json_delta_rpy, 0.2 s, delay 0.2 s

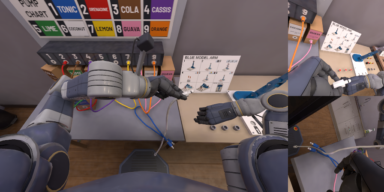R 296 -280 993, 41 19 -89, -41 91 0, 26, tips 15 18 124, 15 75 125, 6 44 74, -9 40 65, -21 38 59. L 292 -125 1186, -29 -88 -36, -90 12 43, 3, tips 16 -34 124, 16 -60 125, 6 -45 63, -11 -43 56, -22 -42 51. Base. Head 0 55. Camera 105 -1 1449, 57 0 -82, 0 -100 0

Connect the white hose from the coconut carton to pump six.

{"right": {"grip": 0.27}, "left": {"position": {"x": 0.7, "y": -0.8, "z": 14.5}, "rotation": {"roll": -2.3, "pitch": 1.0, "yaw": -0.4}, "grip": 0.00}}
